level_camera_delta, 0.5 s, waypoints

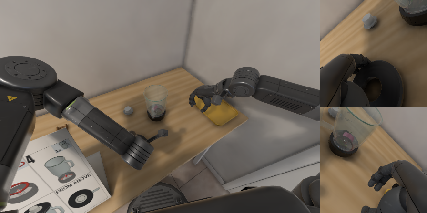R 175 426 367, 0 100 0, -65 0 76, 36, tips 15 21 125, 24 72 126, 6 72 125, -10 40 66, -21 39 60. L -109 531 219, 0 100 0, 57 0 -82, 96, tips 16 15 121, 21 -113 120, 4 -110 123, -13 -107 121, -28 -104 102. Base. Head -10 49. Camera 545, 0 76 65, 100 0 0

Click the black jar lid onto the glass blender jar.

R500499499500500500501t499499500i499500500m500500500r500500500l500500500 L499427500500501500499t498490502i500513505m500509502r501505501l500500500 B500500500
